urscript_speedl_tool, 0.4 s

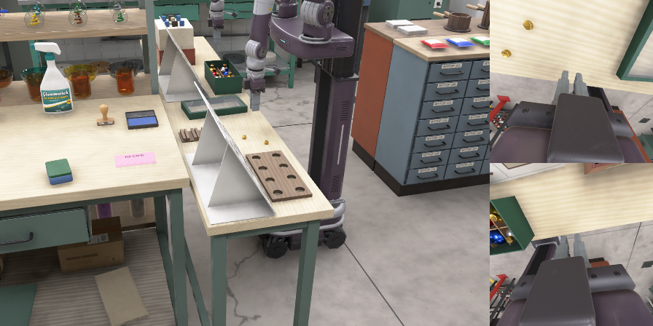R -122 709 2478, 0 100 1, -27 -1 96, 13. L 55 759 1787, 0 100 1, -26 -1 97, 13. Base. Camera 841, 1 49 87, 100 -2 0

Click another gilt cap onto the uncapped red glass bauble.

speedl(in_tool([0.000, -0.001, 0.000, 0.00, 0.00, 0.00]), a=5) # right
rq_move(219) # right
speedl(in_tool([0.001, -0.241, 0.044, 0.00, 0.00, 0.00]), a=5) # left
rq_move(219) # left
set_base([0.000, 0.000, 0.000])
